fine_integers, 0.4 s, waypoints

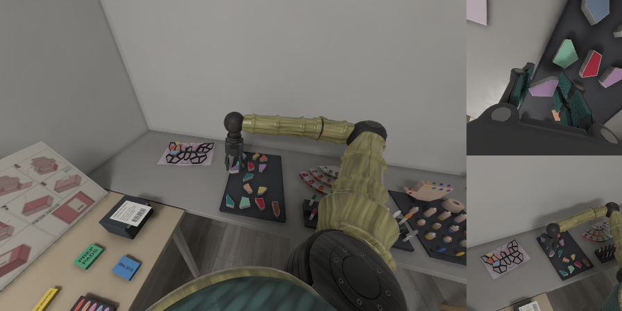R 567 -417 865, 0 1 -100, -65 -76 -1, 47. Base. Head -39 39. Camera 117 -55 1387, 61 -49 -62, -62 -78 0
56679,-41685,86529,-29397,10888,41,4703,0,0,0,-6722,6741

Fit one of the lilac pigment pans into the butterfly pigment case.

63739,-38229,87024,-25901,17780,2,3878,1,1,1,-6705,6741
